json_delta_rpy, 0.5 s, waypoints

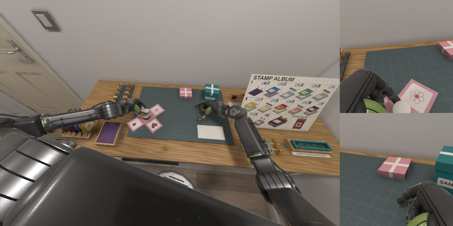R 532 -9 40, -22 61 -76, 94 34 0, 58, tips 15 -3 124, 16 97 125, 6 44 74, -10 40 66, -22 40 59. L 417 292 69, 23 -51 -83, -91 -40 0, 14, tips 16 -26 125, 16 -66 126, 6 -45 65, -10 -43 58, -22 -42 52. Base. Head 19 55. Camera 90 26 614, 54 19 -82, 33 -95 0

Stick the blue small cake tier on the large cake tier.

{"right": {"position": {"x": 0.0, "y": -0.1, "z": -0.1}, "thumb": {"thumb_x": 0.2, "thumb_y": -0.3, "thumb_z": -0.3}, "index": {"index_x": 0.0, "index_y": 0.2, "index_z": 0.0}, "middle": {"middle_x": 0.0, "middle_y": 0.0, "middle_z": 0.1}, "ring": {"ring_x": 0.0, "ring_y": 0.2, "ring_z": -0.3}, "little": {"little_x": 0.3, "little_y": 0.2, "little_z": -0.4}}, "left": {"position": {"x": -3.8, "y": 8.6, "z": -1.9}, "rotation": {"roll": 0.5, "pitch": 0.3, "yaw": -0.2}, "grip": 0.00, "thumb": {"thumb_x": -1.0, "thumb_y": -6.0, "thumb_z": -2.0}, "index": {"index_x": 0.8, "index_y": 6.6, "index_z": -1.5}, "middle": {"middle_x": 0.0, "middle_y": -0.1, "middle_z": 0.2}, "ring": {"ring_x": -0.1, "ring_y": 0.0, "ring_z": 0.1}, "little": {"little_x": 0.7, "little_y": -0.2, "little_z": -0.4}}}
